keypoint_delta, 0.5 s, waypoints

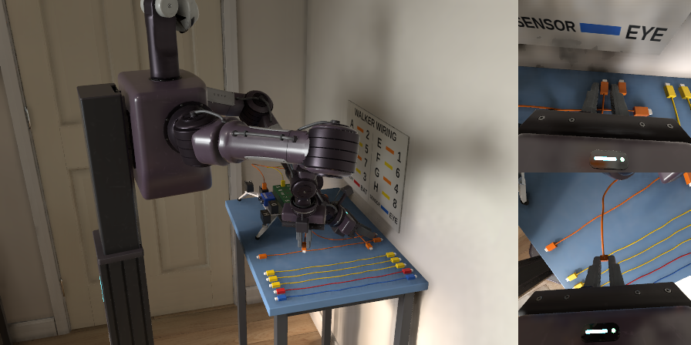R 113 707 1191, 5 97 24, 98 0 -21, 12. L 327 774 1357, 82 55 18, 22 0 -98, 19. Base. Camera 789, -1 38 92, 100 2 0

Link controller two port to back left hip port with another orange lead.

R500500500512499498489499503 L500500499496499521504499484 B501500500
